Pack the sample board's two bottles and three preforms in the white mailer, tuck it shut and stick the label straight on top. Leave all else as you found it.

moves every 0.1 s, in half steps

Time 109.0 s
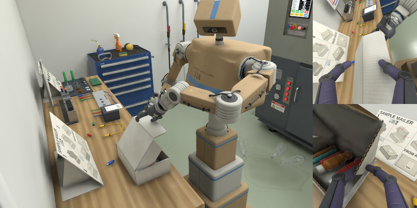C527 R457684533445537425417476550001t500491646i500509645e513658640 L477652507448569550584531545064t500540646i500460647e558603440

L502546502510500481500
L498544498510500479500
L495540497508500482500t500499500i500502500
L490538494507500484500t500500501i500501500
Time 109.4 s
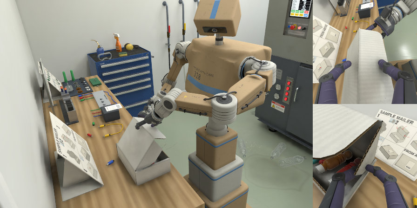C527 R457684533445537425417476550001t500491646i500508645e513658640 L476662507457572555587516547063t500539646i500460647e556606443

L488536492506500489500
L490528494500500500500t500495500i500507500
L490522494494500511500t500490498i500514498
L490516494493500514500t500494499i500508499
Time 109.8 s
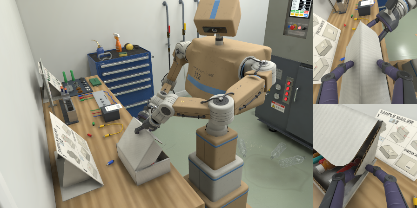C527 R457684533445537425417476550001t500491646i500508645e513658640 L474667505457572555587517546052t500536645i500467646e554609446

L490512492494498510500
L490512490495498505500i500501500
Rt500511495i500486494 L490510492
Rt500503499i500496499 L492506493
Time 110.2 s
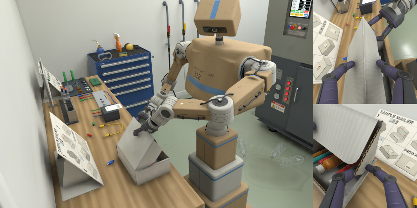C527 R457684533445537425417476550001t500491646i500508645e513658640 L471669504455572553587520546050t500535645i500468646e554610447

R504498501t500499500i500501500 L495502495499500504500
R507500503t500497500i500504500 L497500497497500507500i500501500
R513502505t500494499i500506500 L500502498t500497500i500502500
R525508513t500491499i500509500 L504502501495498507500t500491499i500509499
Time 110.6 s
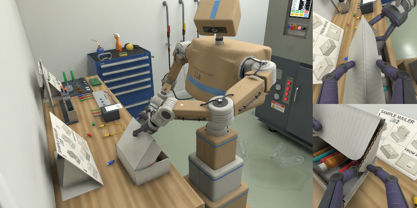C527 R459685533445537425416476549010t500486646i500513645e513658641 L471670504453571553586522546049t500534645i500469646e554611447

R528508514t500494500i500506501 L506502501t500490499i500510498
R518504508 L504500501t500490499i500512498
Lt500490499i500515497
Lt500490498i500518496
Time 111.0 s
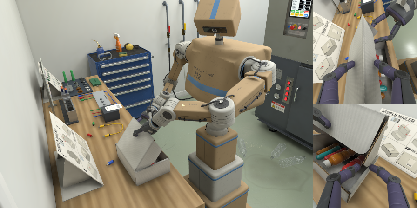C527 R461686535445537425416476549020t500481646i500518646e516658643 L471670504452571552585525546042t500529645i500470646e555612446

Lt500490498i500519496
R507496503 L506500501t500490497i500519495
R516500507498502500500 L509502502498500502500t500489497
R531506518 L511506504497500505500t500493499i500511498
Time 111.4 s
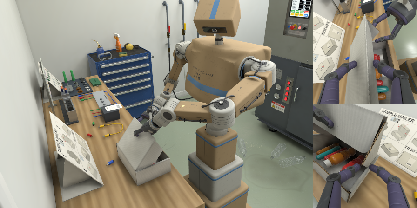C527 R463686536445537425417476550020t500481646i500518646e517658643 L471671504451570551585526546034t500525645i500475645e555612446

R536508533 L515510505494500510500t500497500i500506500
R520502555 L518516506491500514500t500500501i500503500
R497492570 L520520508490500519500t500499500i500502500
R478484577 L520528508490500521500t500499499i500502499
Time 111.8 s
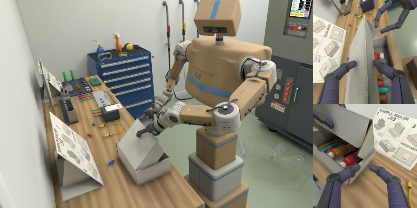C527 R465686548445536425417476550020t500481646i500518646e520653653 L474674505443568547582538544038t500527646i500472646e559616443

R469476574 L521532510489500523500i500501499
R472468559 L518532508488500521500
R477466544 L518532506490500521500t500498500i500503500
R487476525 L515528505492500518500t500492498i500512498
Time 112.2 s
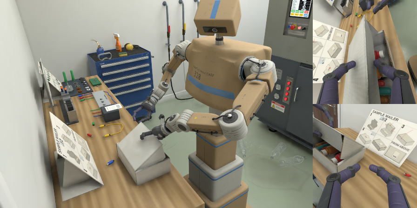C527 R460681559445537425417476550020t500481646i500518646e515642664 L477681507434562543575552540041t500528646i500471645e565624442

R492486518501500504500t500502499i500498499 L515526505493498516500t500486496i500521495
R490498529504500509500t500505498i500493498 L513522505494498511500t500484496i500523494
R486510548508500517500t500501500i500499500e500476518 L515518505498500502500t500491498i500515497
R479520570511500524500i500501501e503470524 L516512507506500489500t500502500i500501499
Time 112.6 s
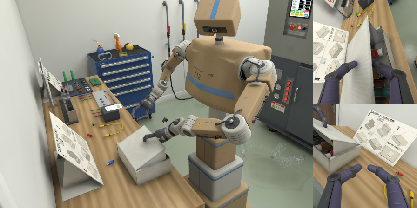C527 R457682567442535426419468548014t500484645i500514645e514637668 L479685508431560541572557539031t500522645i500475645e568629442

R472524586515500531500e505470523 L516506507511500477500t500508501i500495500
R467526599518500535500i500502501 L518502506514500472500t500508501i500494500
R465524604520500536500 L518504506514500472500t500509500i500494500e480480504
R467522603522498536500 L513508505516500470500t500514500i500489501e477482509
